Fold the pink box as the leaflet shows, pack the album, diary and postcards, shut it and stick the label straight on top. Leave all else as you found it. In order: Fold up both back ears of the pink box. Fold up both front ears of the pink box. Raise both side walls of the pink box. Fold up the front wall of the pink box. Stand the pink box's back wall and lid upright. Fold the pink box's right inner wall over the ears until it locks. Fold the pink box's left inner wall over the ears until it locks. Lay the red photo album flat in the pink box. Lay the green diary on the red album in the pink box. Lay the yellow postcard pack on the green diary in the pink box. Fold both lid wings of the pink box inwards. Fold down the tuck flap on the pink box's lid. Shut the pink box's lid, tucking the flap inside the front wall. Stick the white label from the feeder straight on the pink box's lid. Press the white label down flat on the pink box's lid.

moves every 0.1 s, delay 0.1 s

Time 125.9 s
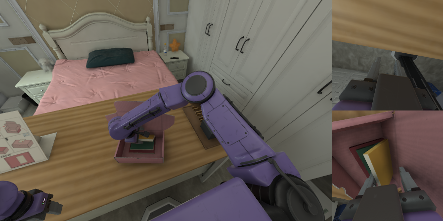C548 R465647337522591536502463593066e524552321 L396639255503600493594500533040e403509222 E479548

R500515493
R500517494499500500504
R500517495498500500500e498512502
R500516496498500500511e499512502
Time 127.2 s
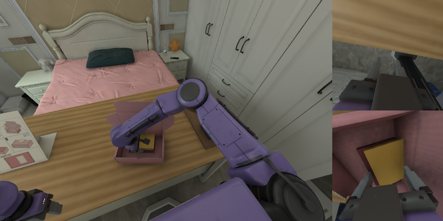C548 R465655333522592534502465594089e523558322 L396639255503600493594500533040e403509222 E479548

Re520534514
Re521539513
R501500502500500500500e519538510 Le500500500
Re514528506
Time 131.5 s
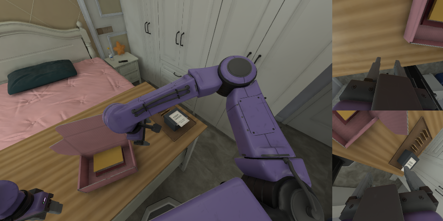C548 R480612322522592533502466594089e544543325 L396639256503600493594500533040e403509220 E479548

B500500440
B500500451
R499499499 B500500463
B500500477
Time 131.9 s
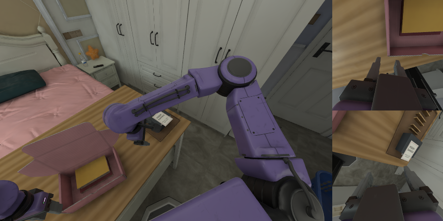C548 R479612322522592533502466594089e546543325 L396639256503600493594500533040e403509221 E479548

L499500499 B499500491
R498500499 L499500498 B489500499
B474500501
B460500501
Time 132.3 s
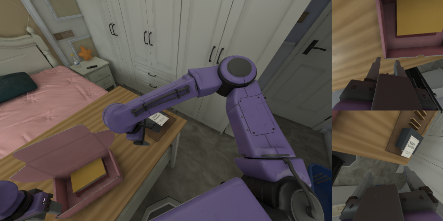C548 R480612321522592533502466594089e547542322 L397639254503600492594500533040e404509220 E479548

B457500501
B464500501
B479500500
R498503507499500500500 B493500507
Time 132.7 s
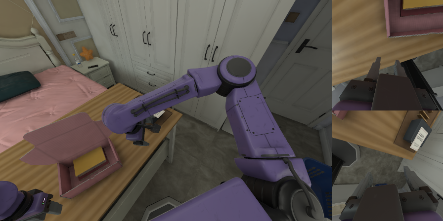C547 R479611323521591534502465594089e545543328 L396639256502600494594500533040e402509225 E479548

B500500521
R497502505 L498502504 B501500540
B501500556
L500499493 B500500564
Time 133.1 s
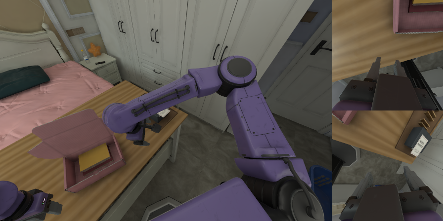C548 R479612322521592533502466594089e546542323 L396639255503600493594500533040e403509221 E479548

B500500564
B500500555
B500500541
B500500522
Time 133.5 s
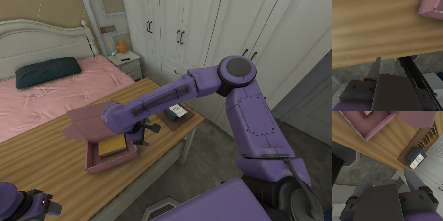C548 R479612322522592533502466594089e547542324 L396639255503600493594500533040e404509222 E479548

L502499501
R502500499
hold
hold
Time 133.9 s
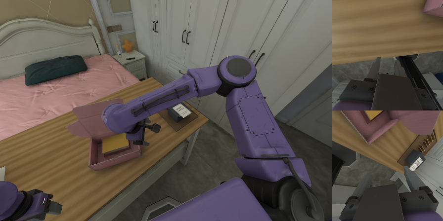C548 R479612322522592533502466594089e546542325 L396639255503600493594500533040e403509222 E479548

hold
hold
hold
E505500
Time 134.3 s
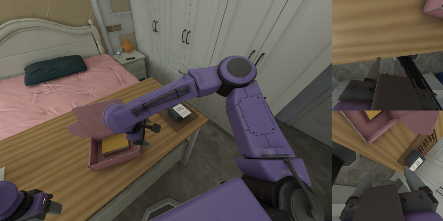C548 R479612322522592533502466594089e547543325 L396639255503600493594500533040e403509222 E479548

E524502
E555505
E588509
E611511
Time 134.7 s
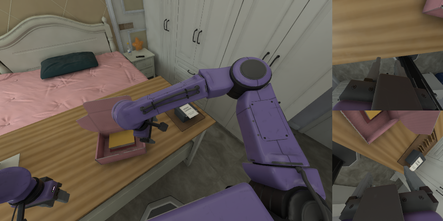C549 R500612325528592527523466591089e566542312 L404639278501600493599500511040e404509245 E492549

E616512
E601510
E569507
hold
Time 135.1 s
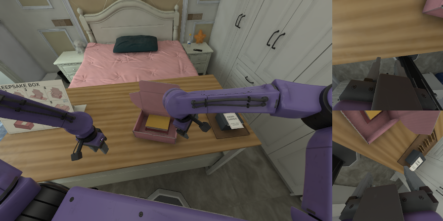C551 R536611318537592514556466575089e592541280 L430638313498600493596500471040e416508282 E515551

hold
hold
hold
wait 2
R508494516497495504461 L505492512500507500510
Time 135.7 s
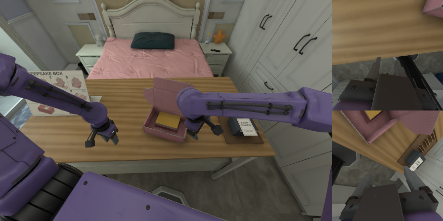C552 R539611317537592513559466573089e594541278 L432638315498600493595500468040e418508284 E516552

R516488533495491509500 L511485523500515499500
R524482547493487512500e525526495 L516479533501521499500
R526481551493486514500e521527497 L518478536501523499500
R525482552493485513500e513526501 L517477537501524499500
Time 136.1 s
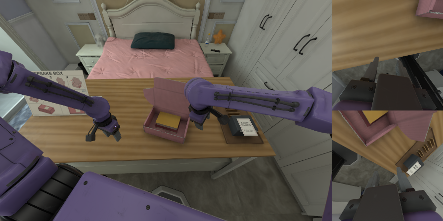C551 R544607327527596511554475581050e600548276 L436633322498600494588499453050e415509284 E516552

R521483552493485513500e503524506 L516477537500524499500
R510490554493485513500 L516477536500524499500
R499499555493486513500 L516478537501523499500
R494513551494487512500 L517478537501523499500
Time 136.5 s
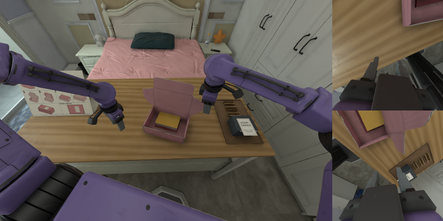C551 R549602347509600504540493591050e598555280 L442625336497600495570499429050e411512287 E516552

R495522543495490510500 L517478537501523498500
R497520528 L517477536501523498500e495512515
R499512514499497503500 L517476536501523498500e496512516
L517476536501523499500e500512517
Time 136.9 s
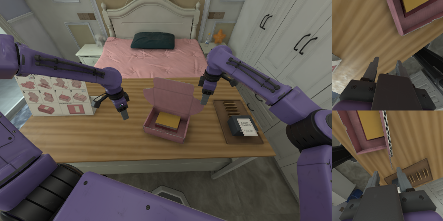C552 R548608357500600499533501594050e590561285 L447618346498600496552498414050e410515291 E516552

L516477535501523499500
L517477536501523499500
L517477536501524499500
L517477537501524499500
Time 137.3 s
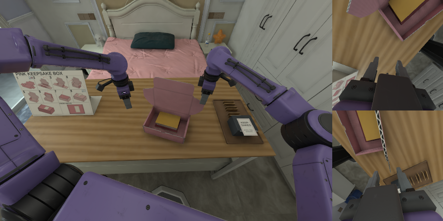C551 R548608358500600500532500595050e590561286 L452610358498600498527498404050e412519297 E516552

L518478536501523499500
L519481536501523499500
L521486536501523499500
R500500500 L523493536501523499500
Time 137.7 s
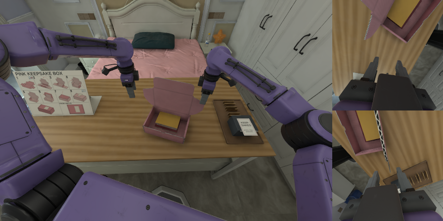C552 R548608358500600500532500595050e590561285 L458603370498600499500499400050e418522304 E516552

L525500536501523498500
L524512533501521498500
L521520528501518499500
L514519518501511499500
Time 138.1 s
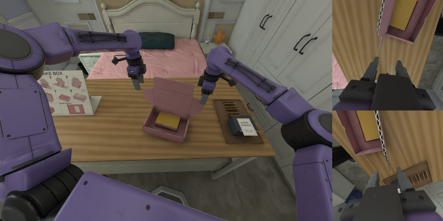C552 R548608358500600500532500595050e590561285 L466604381500600499475499403050e425529313 E516552

L507512509
hold
hold
hold
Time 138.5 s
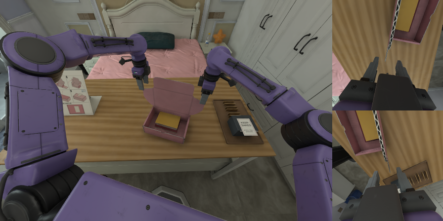C552 R548608358500600500532500595050e590561285 L469608385500600500468500405050e427532315 E516552

hold
R500519500500502500500e501513502 L501518501
R500535500499503500500 L501535502499499501500e502516510
R500540500 L500540501
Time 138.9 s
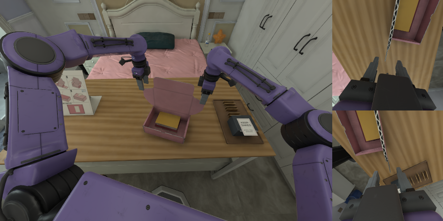C551 R548613358500600500534501594050e590565286 L469613385500600500468500405050e428533317 E516552

R500531500 L500531501
R500517500 L500517500
hold
hold
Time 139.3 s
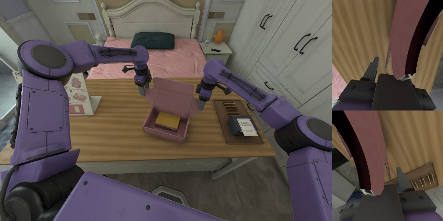C552 R548621358500600499535501594050e590568286 L469621385499600499469499405050e428537318 E516552

R500500499500500500460 L500500500500500500460
R500500500500500500460 L500500501500500500460
R500500501500500500468 L500500501500500500477
L500500500
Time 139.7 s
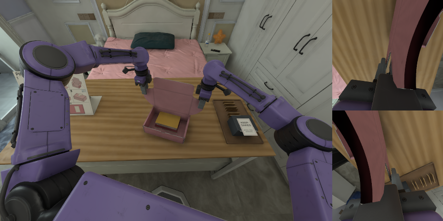C552 R548621358500600499535501594007e590568286 L469621385499600499469499405006e428537318 E516552

hold
hold
R499500499500502500497 L500500499500499500497
R498500496500508500500 L499500496500493500500
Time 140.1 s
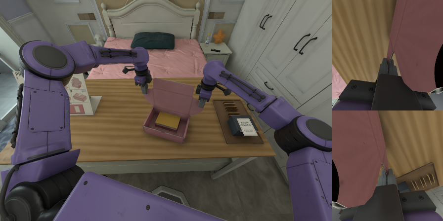C552 R548621358500600499535501594006e590568286 L469621385499600499469499405006e428537318 E516552

R497500493500516500500 L498500493500485500500
R495500491500522500500 L498500490500479500500
R494500490500524500500 L498500489500477500500
R493500490500525500500e504493498 L499500489500476500500
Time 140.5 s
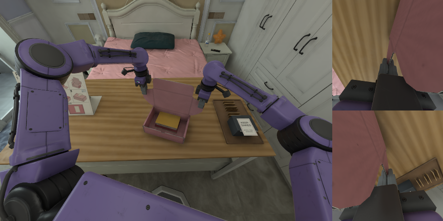C551 R547621356500600499553501585006e592566285 L468621383500600499488499401006e428534317 E516552

R492500491500525500500e503493498 L500500489500476500500
R491500491499525500500e501494499 L501500489500476500500
R490500492499525500500e499493500 L502500488500476501500
R489500492499525500500e499494500 L503500488500476501500
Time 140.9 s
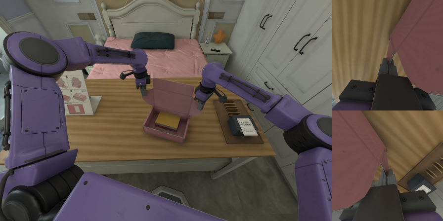C551 R545620353500600500573500569006e593564284 L468620380500600500512500401006e428530315 E516552

R489500493500525500500 L504500489500476501500
R488500494500525500500 L505500489500477500500
R488500495500525500500 L506500489500477500500
R487500496500525500500 L506500490500477500500
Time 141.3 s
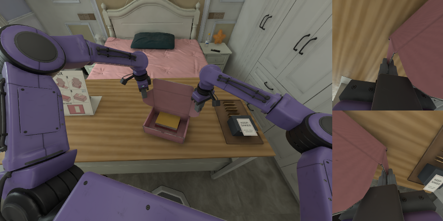C551 R542621351500600500591500542006e593561284 L469621376499600500541501409006e431526313 E516552

R487500496500525500500e494494502 L507500490499476500500
R487500497500525500500 L508500491500476500500
R487500498500524500500 L508500491500476499500
R487500499500524500500 L509500491500477500500
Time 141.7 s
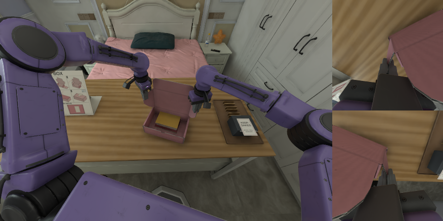C551 R538621349500600500598500517006e591559285 L471621373499600500562501422006e435523310 E516552

R487500500500524500500 L509500492500477500500
R487500501500525500500 L510500493500477500500
R488500501501525500500e490494503 L510500494500477500500e512495496
R487501500503524500500e494494501 L511500494500477500500
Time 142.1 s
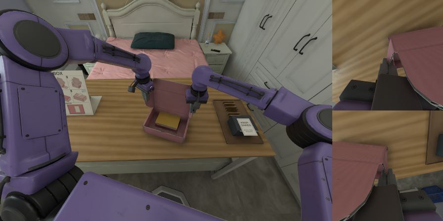C551 R534621349500600500599500489006e587555286 L473621370500600500581501441006e439520308 E516552

R487503497506523499500e497493500 L511501494500477499500
R487505494510520498500 L510502492503478498500
R488508490514516497500 L508504489507479496500
R489512486518510496500 L505506486512483495500
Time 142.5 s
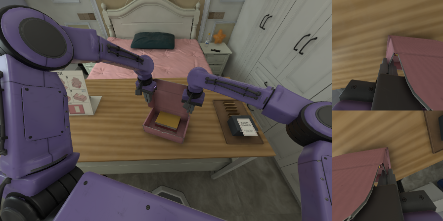C552 R530622348504600509593500462006e587552285 L477622367501600503594500467006e443518306 E516552

R490515483521505494500 L502508484515487494500
R492518481523501493500e504488494 L499510483518493493500
R493520482523499493500e499491497 L496512483520497492500
R493522483523499493500e494493500 L495515483522499492500
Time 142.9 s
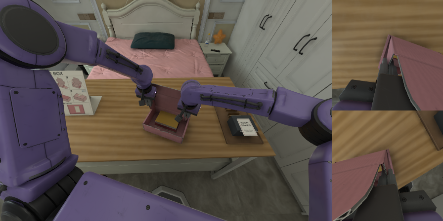C551 R528626344511595530591503458006e588547283 L477625363506598520597498477006e445512299 E516552

R494524485523499493500e487494503 L495516484522500492500
R495525486523499492500e480498507 L495517485522500492500
R496525488522499493500 L496518486521500493500
R497520493516499495500 L496519488521500493500
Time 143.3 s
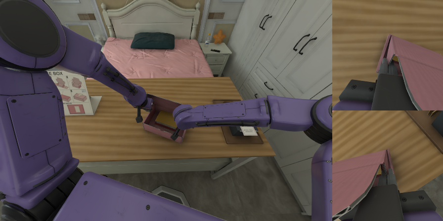C551 R526633338520580557591506460006e583545285 L475631358516587547597495476006e457509293 E516552

L496519490520500493500
L497514493515500495500e534519507
hold
hold
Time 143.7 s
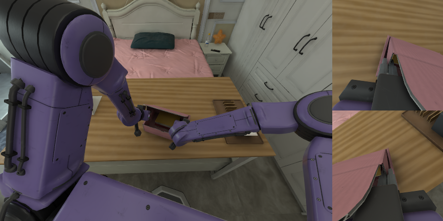C551 R526636337521575563592507461006e580546285 L474636355521575562597493476006e470515294 E516552

hold
hold
hold
L497502496496501502518
L493504491492502504500
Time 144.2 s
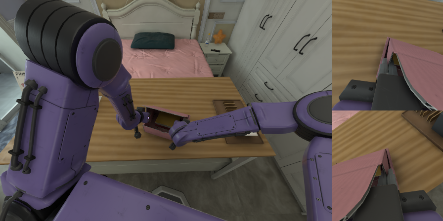C551 R526636337521575563592507461006e580546285 L474636355521575563597493475007e470515294 E516552

L489506478486503506500
L485506469482504507500
L478504470481506508500
L470500481483509507500
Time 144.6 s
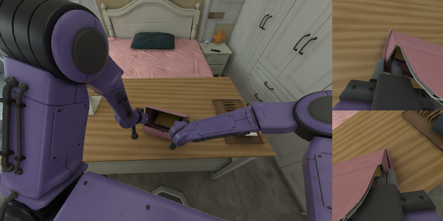C551 R526636337521575563592507461006e580546286 L470638347518585550596495473024e461511293 E516552

L461496497486511507500
L457493509489512505500
L467493513497515504500
L483494512504517502540
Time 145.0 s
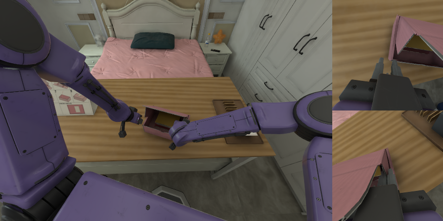C551 R526636337521575563592507461006e581546285 L457636346517593534592497460024e435509294 E516552

L497496508509519501540
L504495507512520500540
L505496506512520499530
L505496506512520499500
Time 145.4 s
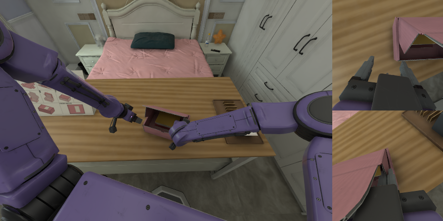C551 R525636337521575563592507461006e580546286 L456634349524589539582503443090e429510294 E516552

L504496506512520499500
L505496505513520499500
L506496505513520498500
L505496505512520498500
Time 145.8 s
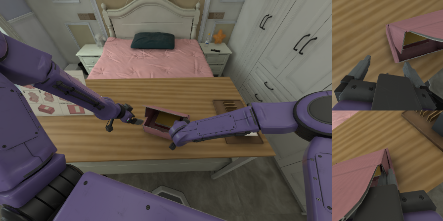C551 R526636337521575563592507461006e580546285 L458633351536582544564513425094e425511295 E516552

L505495505512520499500
L504495505512520499500
L505496504513520499500
L505496505513520499500
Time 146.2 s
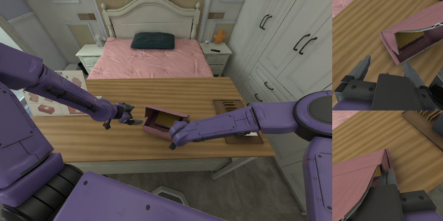C551 R526636337521575563592507461006e580546285 L460631352548575546546523414094e417515295 E516552

L505496504512520499500
L505495504512520499500
L505495504512521499500
L505495504512521498500
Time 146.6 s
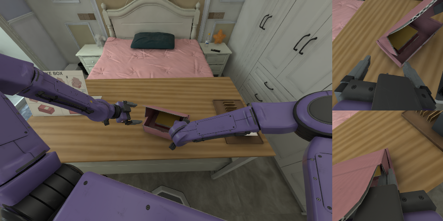C551 R526636337521575563592507461006e580546285 L462630353559568543526535410094e409519295 E516552

L505496503512520499500
L505496503512520499500
L505496502512520499500
L505496502512520499500
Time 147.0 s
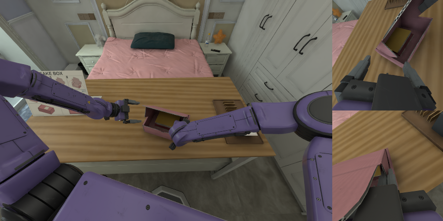C551 R526636337521575563592507461006e580546285 L463629354568563538507546412094e407522296 E516552

L504496502512520498500
L504497503512520498500
L505498503512520498500
L509500503512519499500
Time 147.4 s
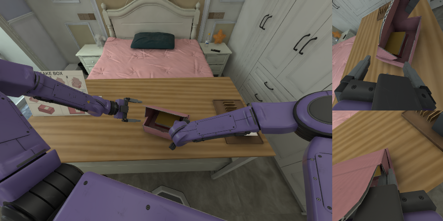C551 R526636337521575563592507461006e580546285 L465627355578556528486559421094e405525299 E516552

L523510507509515499500e497521518
L536520510506510500500
L537522511
L528517508
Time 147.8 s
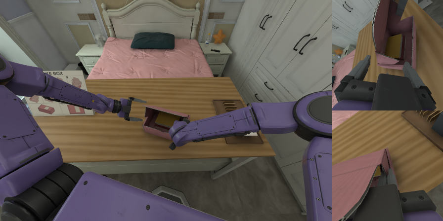C551 R526636337521575563592507461006e580546285 L474632357582553521476566429094e406533306 E516552

L515509504
hold
L502501500
hold
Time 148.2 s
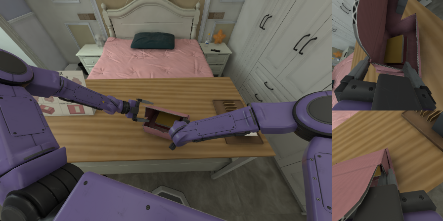C551 R526636337521575563592507461006e580546286 L478634358582553522476566429094e407535308 E516552

hold
L500500501500500500475
hold
hold
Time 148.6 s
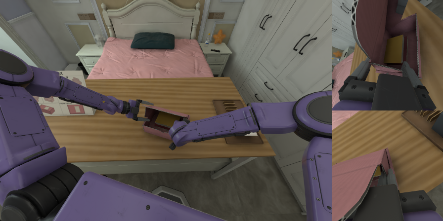C551 R526636337521575563592507461006e580546286 L478634359582553522476566429072e407535308 E516552

L500501500
hold
L500501500500500500496
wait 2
R500501495496499501518
R500503489491499501500
R496505475484499501500
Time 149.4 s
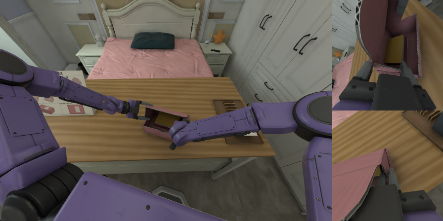C551 R526637335520578559592506461024e581546285 L478634358582553522476566429072e407535308 E516552

R493506466479500499500e501499499
R500504463477499496500
R512501467477498493500
R529496474479497491500
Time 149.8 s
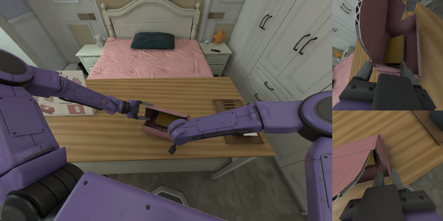C551 R527638323523589539592492463024e583545284 L478634358582553522476566429072e407535308 E516552

R539491481481494490500e524492487
R536482491485489491500e528493485
R526474499489483494500e528494484
R515467505491479496500e525493484
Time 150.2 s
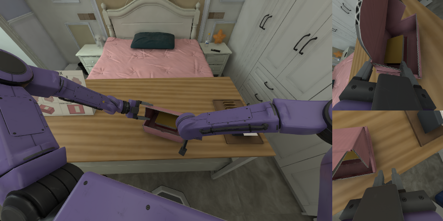C551 R537632320527592527595479478024e591542280 L478634358582553522476566429072e406535308 E516552

R511465507492477497500e523494484
R509465508493476497500e521494484
R510465509493476497500e519496485
R510466508493476497500e517497486
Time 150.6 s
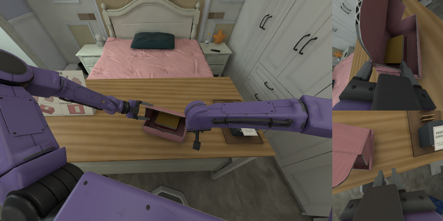C551 R540620323522594526597475506024e598540274 L478634358582553522476566429072e407535308 E516552

R508466509493477497540e515498488
R503467511494477497540e509499493
R496470515494476498529 L500501500500500500500
R486474520494476498500
